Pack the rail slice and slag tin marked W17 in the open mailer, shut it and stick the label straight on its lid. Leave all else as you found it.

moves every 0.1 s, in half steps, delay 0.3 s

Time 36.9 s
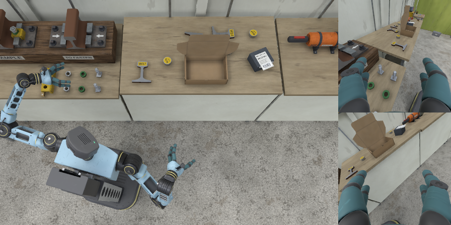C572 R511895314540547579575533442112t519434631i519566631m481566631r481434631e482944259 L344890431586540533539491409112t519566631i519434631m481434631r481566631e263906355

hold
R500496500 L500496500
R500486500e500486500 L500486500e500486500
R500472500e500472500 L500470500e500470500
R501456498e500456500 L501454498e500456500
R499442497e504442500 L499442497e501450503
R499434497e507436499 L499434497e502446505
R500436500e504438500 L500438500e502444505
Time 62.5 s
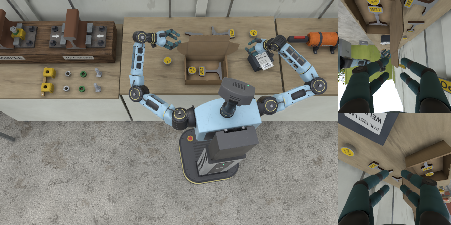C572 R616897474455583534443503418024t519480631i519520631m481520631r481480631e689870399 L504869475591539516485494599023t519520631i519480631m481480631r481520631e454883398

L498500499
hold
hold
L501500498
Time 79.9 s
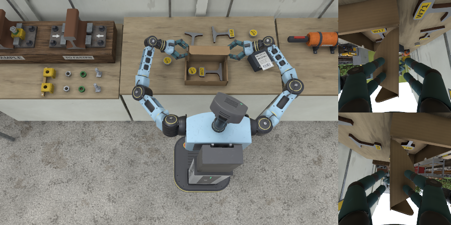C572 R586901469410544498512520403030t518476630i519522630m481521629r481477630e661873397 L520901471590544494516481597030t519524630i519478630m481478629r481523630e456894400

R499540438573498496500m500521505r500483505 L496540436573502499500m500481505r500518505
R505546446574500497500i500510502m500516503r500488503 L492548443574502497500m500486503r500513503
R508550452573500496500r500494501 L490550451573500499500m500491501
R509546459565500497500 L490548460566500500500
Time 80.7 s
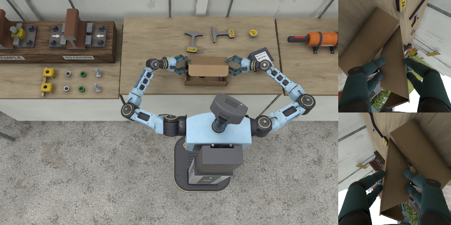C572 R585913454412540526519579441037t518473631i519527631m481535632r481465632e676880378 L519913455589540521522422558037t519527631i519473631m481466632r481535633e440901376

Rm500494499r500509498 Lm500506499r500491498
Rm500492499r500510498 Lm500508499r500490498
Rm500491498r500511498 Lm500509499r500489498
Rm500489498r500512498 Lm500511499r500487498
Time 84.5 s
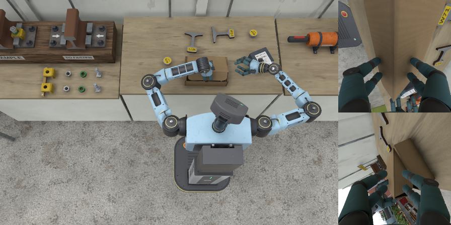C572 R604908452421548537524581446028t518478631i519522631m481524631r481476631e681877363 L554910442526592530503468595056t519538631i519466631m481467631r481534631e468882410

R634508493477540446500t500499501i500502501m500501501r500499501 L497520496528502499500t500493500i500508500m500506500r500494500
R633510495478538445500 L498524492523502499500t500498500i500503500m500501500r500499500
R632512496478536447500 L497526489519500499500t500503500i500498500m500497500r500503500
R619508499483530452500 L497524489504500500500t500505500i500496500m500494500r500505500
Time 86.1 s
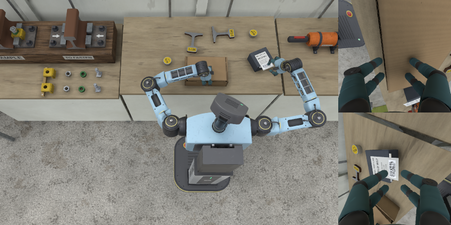C572 R652911451482589542535545418026t519479631i519521631m481521631r481479631e683874355 L554923438526595518503481598054t518538630i519467630m481470630r481531630e467888409

L498502499t500497500
L498502499
Lt500496500
L498498499
L498482499t500496500
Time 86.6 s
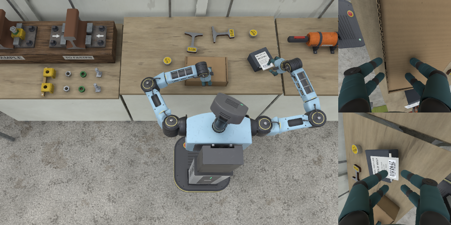C572 R651911451482589541535545418026t519479631i519521631m481521631r481479631e683873355 L554924438526595517503482598055t518538630i519467630m481470630r481531630e467888408

L498460499
R498498499 L493444508497502496500i500499500m500496500r500503500
L487440520495504493500i500498501m500496501r500503501
L472448548491504488500t500500501r500503501
L457460575489504487500
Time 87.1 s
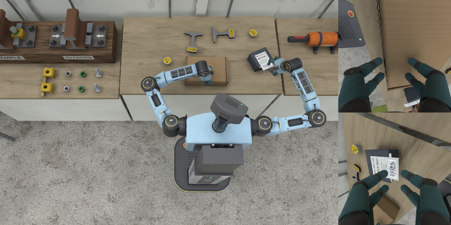C572 R651911451482589541535545418026t519479631i519521631m481521631r481479631e683874355 L554920438527595516503482598051t518535630i519467630m481469630r481532630e468886409

L448470597490502485500m500499500
L442476607492500486500
L438480610493498487500
L436480609495498488500
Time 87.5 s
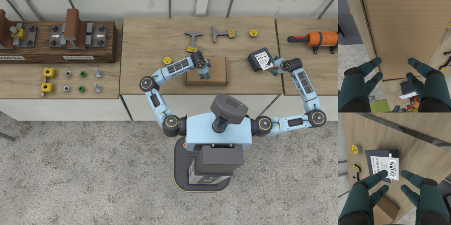C572 R651911451482589541535545418026t519479631i519521631m481521631r481479631e683874355 L548912449533594510504488599053t518535631i519465631m481466631r481535631e466884409

L436480606499498490500
L438480601500500491500
L446482582
L457484563504500497500
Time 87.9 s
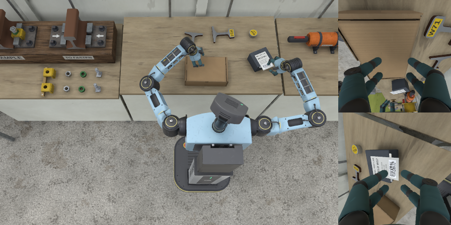C572 R651911451482589541535545418026t519479631i519521631m481521631r481479631e683874355 L538909467540592506503492600053t518535631i519465631m481465631r481535631e468883410

L474488536
hold
hold
hold
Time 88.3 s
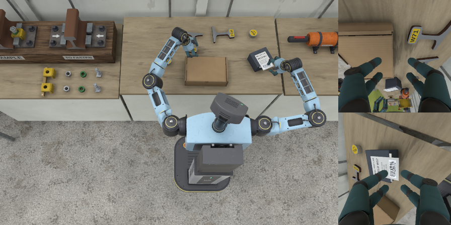C572 R651911451482589541535545418026t519479631i519521631m481521631r481479631e683874355 L532907478542590506503492600053t518535631i519465631m481465631r481535631e471880411

L498500499
hold
hold
R496498498
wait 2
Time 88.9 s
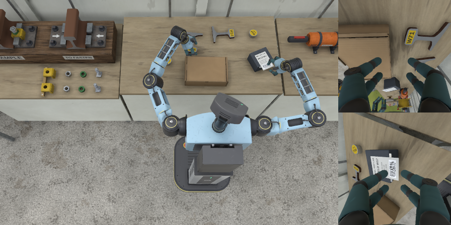C572 R651911451482589541535545418026t519479631i519521631m481521631r481479631e683874355 L531906480542590507503491600053t518535631i519465631m481465631r481535631e472879412

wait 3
L496498498
hold
hold
R498516504503500499500 L496500498
R497534510
R497550514504500500500
R496556516504500502500
R495552513507500504500
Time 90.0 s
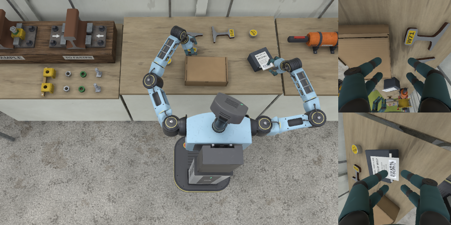C572 R651913452482589542535546418026t519479631i519521631m481521631r481479631e683874356 L530906480542590507503491600053t518535631i519465631m481465631r481535631e472879412

R497544510513500505500
R494532511521500507500
R493520512528500511500
R491510513535498515500
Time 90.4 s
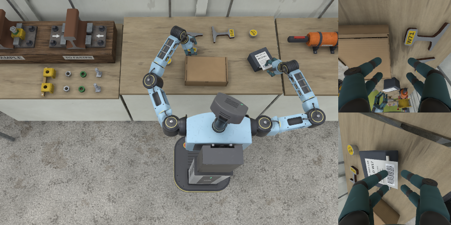C572 R651922455481587545534549420026t519479631i519521631m481521631r481479631e683875356 L530906480542590507503491600053t518535631i519465631m481465631r481535631e472879412

R494502511539500517500
R494496506539500517500
R497494501535500515500
R498494499524500511500
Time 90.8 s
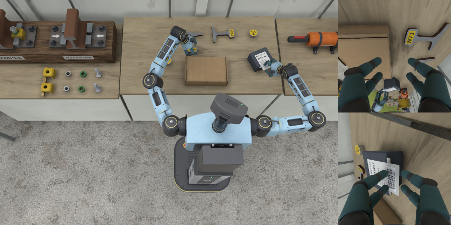C572 R650925457475576559530565430026t519479631i519521631m481521631r481479631e683875351 L530906480542590507503491600053t518535631i519465631m481465631r481535631e472879412

hold
hold
Rt500506500i500495500m500494500r500505500
hold
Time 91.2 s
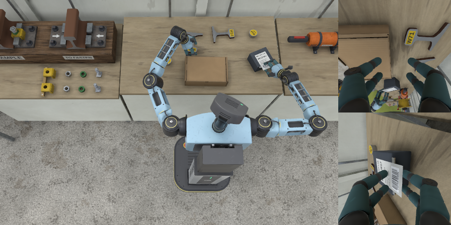C572 R649924458470565570525576440026t519479631i519521631m481521631r481479631e683875346 L530906480542590507503491600053t518535631i519465631m481465631r481535631e472879412

Rt500506500i500495500m500494500r500505500
Rt500506500i500495500m500494500r500505500
Rt500506500i500495500m500494500r500505500
Rt500506500i500495500m500494500r500505500
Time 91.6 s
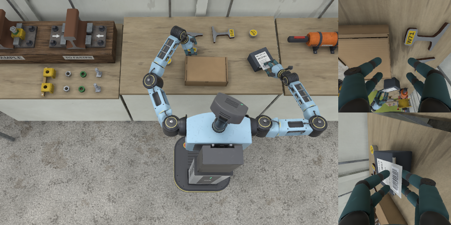C572 R649924458470564571525577441016t519484631i519516631m481516631r481483631e683875346 L530906480542590507503491600053t518535631i519465631m481465631r481535631e472879412

Rt500506500i500495500m500494500r500505500
Rt500506500i500495500m500494500r500505500
R499496497i500495500m500495500r500505500
R499484497506500501500t500501500i500495500r500505500
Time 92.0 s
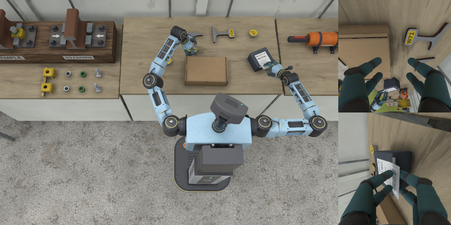C572 R649924458470564571525577441003t519491631i519511631m481510631r481489631e683875346 L530906480542590507503491600053t518535631i519465631m481465631r481535631e472879412

R499470497512500504500t500504498i500497499m500495498r500503499
R499458497513500505500t500507496i500493496m500491495r500507496
R498446495513500505500t500510495i500489494m500487493r500511494
R498428492i500488494r500512494
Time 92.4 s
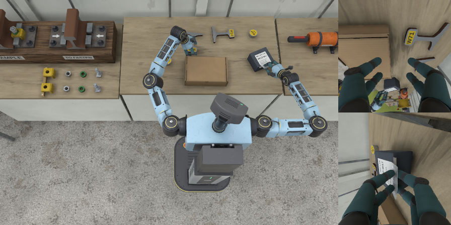C572 R649922458469562572524578443000t519493632i519508632m481507632r481492632e683874345 L530907480542590507503491600053t518535631i519465631m481465631r481535631e472879412

R494414490
R472416489502504501500i500488494
R445430488500508500500
R406458488500512500500
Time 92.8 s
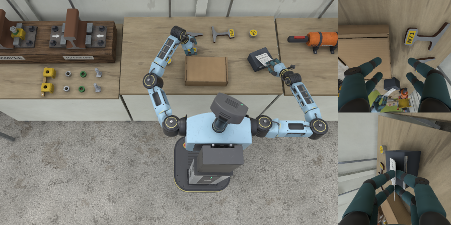C572 R649912457468557576523582447000t519496631i519507631m481505631r481493631e683873341 L530906480542590507503491600053t518535631i519465631m481465631r481535631e472879412

R378480491500514500500
R360494490500518500500
R351498490502518501500
R349498489502520501500
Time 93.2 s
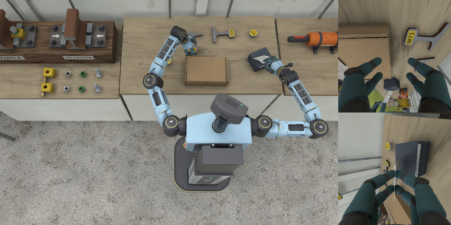C572 R637903456473558577520582446000t519496631i519507631m481505631r481493631e683873343 L530906480542590507503491600053t518535631i519465631m481465631r481535631e472879412

R349498489504520502500e475514643
R349498489504520502500
R349498489504520502500 L502500496
R349500489502520501500 L521502495
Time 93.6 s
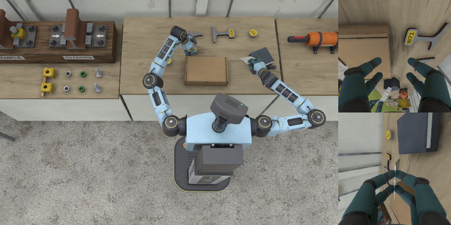C572 R613904454481558579514581444000t519496631i519507631m481505631r481493631e682876361 L530906480542591507503491600053t518535631i519465631m481465631r481535631e472879412

R349500489502520501500e378512670 L544504494
R349500489500520500500e358502657 L567506493
R350500487500518500500 L580508491
R348502486500518500500e327488613 L589510491499502497500
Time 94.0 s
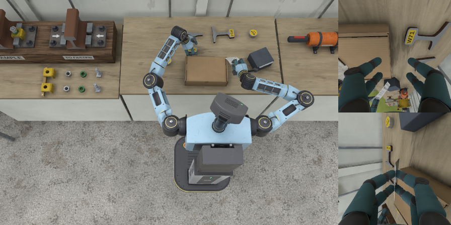C572 R589904453490557581507582443000t519496631i519507631m481505631r481493631e668878389 L533907480542590507503491600053t518535631i519465631m481465631r481535631e473879412

R353500486500516500500 L589508491
R373500486502514501500 L582508492
R402500488502510501500 L568506492
R441500491502506501500e430444516 L547504494e529498505
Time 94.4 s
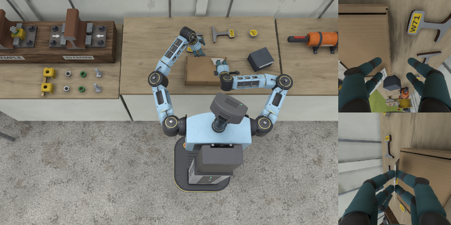C572 R565904452499557582501582443000t519496631i519507631m481505631r481493631e641877410 L547909479543590506503491600053t518535631i519465631m481465631r481535631e481880415

R472500494
hold
hold
hold
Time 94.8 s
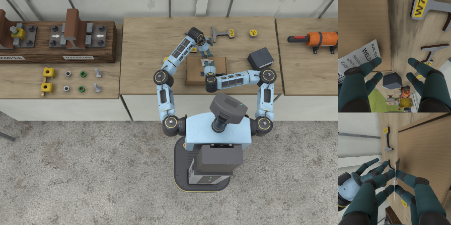C572 R552904451503557582498582443000t519496631i519507631m481505631r481493631e627875414 L556910478543590506504491600053t518535631i519465631m481465631r481535631e487879416

hold
hold
hold
hold
R501498498 L502498496
